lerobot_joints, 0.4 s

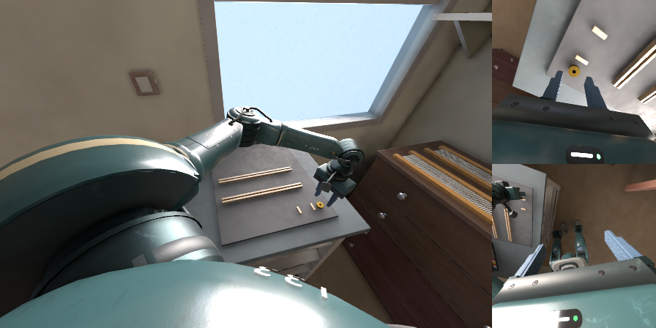R joints 149 30 -117 92 -41 98 -128, 390 -145 473, 0 0 -100, 0 -100 0, 110. L joints 80 25 -97 74 -96 77 40, 536 131 63, 0 0 -100, 18 98 0, 42. Torso joints 457. Base. Head 47 42. Camera 86 61 552, 51 54 -67, 73 -68 0
{"right_j1.pos": 149.4, "right_j2.pos": 30.4, "right_j3.pos": -117.1, "right_j4.pos": 91.7, "right_j5.pos": -41.1, "right_j6.pos": 97.7, "right_j7.pos": -127.8, "right_grip.pos": 100, "left_j1.pos": 80.0, "left_j2.pos": 25.2, "left_j3.pos": -96.7, "left_j4.pos": 74.4, "left_j5.pos": -96.1, "left_j6.pos": 77.3, "left_j7.pos": 39.8, "left_grip.pos": 38, "t1.pos": 457.4, "forward.pos": 0.0, "left.pos": 0.0, "turn_left.pos": 0.0, "pan.pos": 47.0, "tilt.pos": 42.0}

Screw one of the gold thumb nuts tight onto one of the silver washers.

{"right_j1.pos": 149.4, "right_j2.pos": 30.4, "right_j3.pos": -117.1, "right_j4.pos": 91.7, "right_j5.pos": -41.1, "right_j6.pos": 97.7, "right_j7.pos": -127.8, "right_grip.pos": 100, "left_j1.pos": 77.3, "left_j2.pos": 24.0, "left_j3.pos": -97.5, "left_j4.pos": 71.6, "left_j5.pos": -97.5, "left_j6.pos": 74.6, "left_j7.pos": 38.8, "left_grip.pos": 38, "t1.pos": 457.4, "forward.pos": 0.0, "left.pos": -0.1, "turn_left.pos": 0.0, "pan.pos": 47.0, "tilt.pos": 42.0}
